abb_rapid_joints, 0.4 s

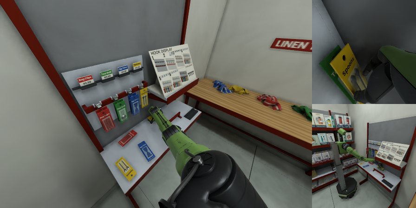R joints 37 29 38 -32 -23, 627 -561 50, 1 -62 -78, 100 2 0, 25, tips 15 18 125, 15 72 126, 7 44 66, -10 41 58. Torso joints 744. Base. Head -44 38. Camera 112 -61 732, 56 -55 -62, -70 -71 0
MoveAbsJ [37.1,29.2,38.1,-31.7,-23.0], vmax, fine, tool0;
g_MoveTo 25.4;
Set_thumb [15.1,17.8,124.6];
Set_index [14.6,72.5,125.6];
Set_middle [6.7,44.1,65.8];
Set_ring [-10.3,41.0,57.8];
Set_torso [743.9];
Set_base [0.0,0.0,0.0];
Set_head [-44.4,38.1];

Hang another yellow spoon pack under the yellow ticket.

MoveAbsJ [31.7,31.8,51.6,-43.1,-17.2], vmax, fine, tool0;
g_MoveTo 10.5;
Set_thumb [15.9,28.1,123.2];
Set_index [16.4,62.0,123.6];
Set_middle [6.7,44.1,62.8];
Set_ring [-10.3,42.0,55.8];
Set_head [-44.3,38.1];
